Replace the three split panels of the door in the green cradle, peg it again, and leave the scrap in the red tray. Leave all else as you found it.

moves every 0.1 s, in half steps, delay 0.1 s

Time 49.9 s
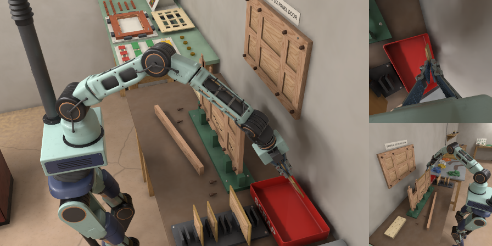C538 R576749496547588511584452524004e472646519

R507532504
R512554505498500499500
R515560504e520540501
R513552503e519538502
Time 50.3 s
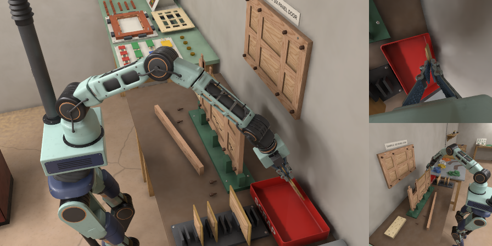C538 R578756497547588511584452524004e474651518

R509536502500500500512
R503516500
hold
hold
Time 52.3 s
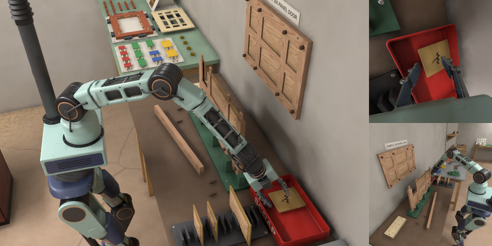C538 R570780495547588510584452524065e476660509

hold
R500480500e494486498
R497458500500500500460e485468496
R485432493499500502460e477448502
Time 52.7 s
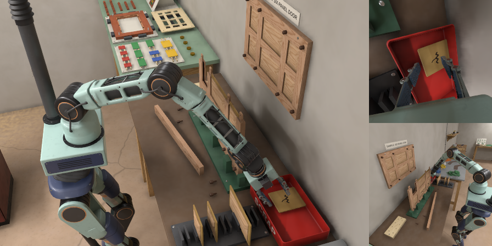C538 R570778495547587510584452524065e476659509

R469416485498500506461
R449414474497500513500
R434418467495500519500
R424430463494500523500
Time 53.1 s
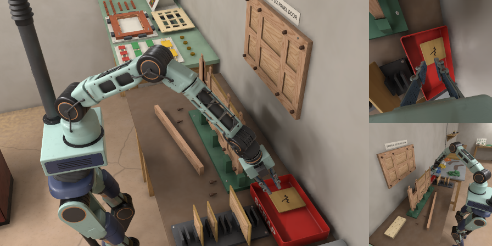C538 R562760491542590509587457525024e470645511

R418436458494500526500
R412444456494500526500
R410450455493500528500
R406458454493500528500e479470519
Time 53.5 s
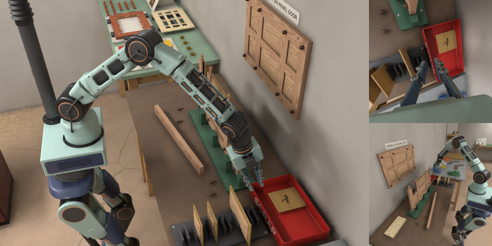C538 R544747482526596504593474527024e462634515

R403464451493500528500
R400480451492500525500
R403496451494500523500
R409522453495500519500
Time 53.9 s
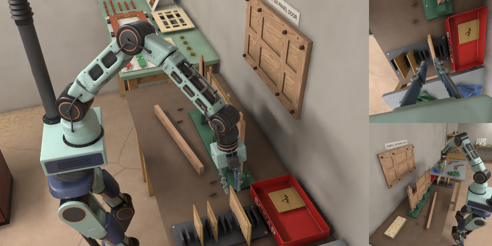C538 R523741472508600499596492527024e457627518

R422544459497500513500
R449550474
R476544488e512514495
R494524498
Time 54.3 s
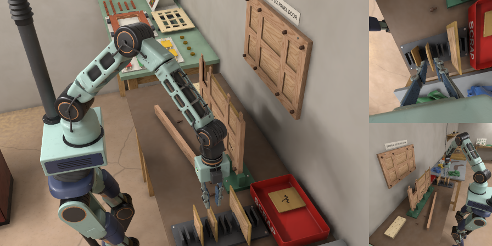C538 R509749465501600498596500527024e456627514

hold
hold
hold
R503516500
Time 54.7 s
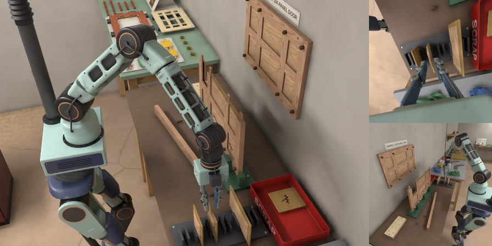C538 R508751465500600497596500527024e457628514

R501530498
R501534498
R498528499
R501516498
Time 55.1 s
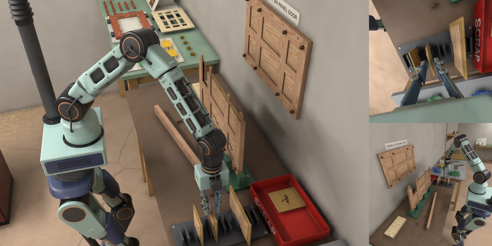C538 R509757465500600497596500527024e459631513

R500506500
hold
R500500500499500502476
hold
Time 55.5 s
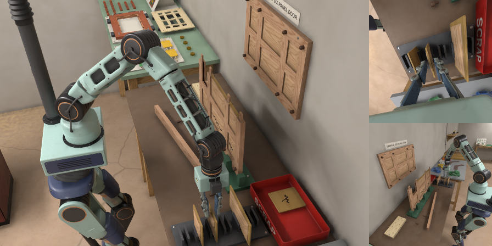C538 R509759464500600497596500527024e460632512

hold
hold
hold
hold
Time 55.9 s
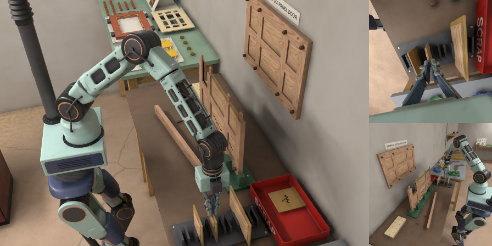C538 R509759464500600497596501527004e460632513

hold
hold
R500482500
R499460502
R499432504
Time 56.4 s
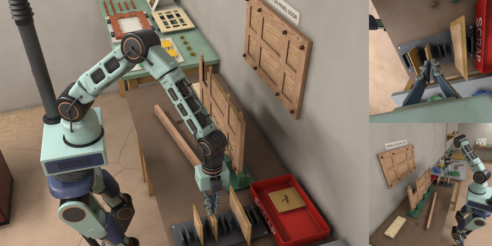C538 R509756464500600497596501527004e460631513

R501414511
R503406531e461456535
R501412552e459458544
R500420572e456458547
